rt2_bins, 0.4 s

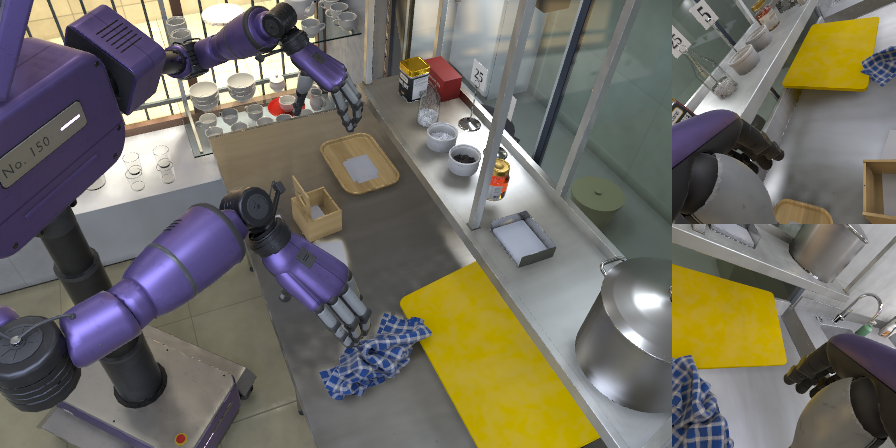R 812 38 368, 0 0 -100, 100 0 0, 168, tips 26 -18 216, 37 182 218, 7 183 219, -22 184 213, -49 181 180. L 478 742 350, 0 0 -100, -100 0 0, 168, tips 26 18 216, 37 -182 218, 7 -183 219, -22 -184 213, -49 -181 180. Camera 1171 -641 1476, -29 62 -73, 91 42 -1

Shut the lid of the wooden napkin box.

0 128 128 128 128 128 128 0 128 128 128 128 128 128 128 128 128 128 128 128 128 128 128 129 121 123 128 128 138 0 128 128 128 128 128 128 128 128 128 128 128 128 128 128 128
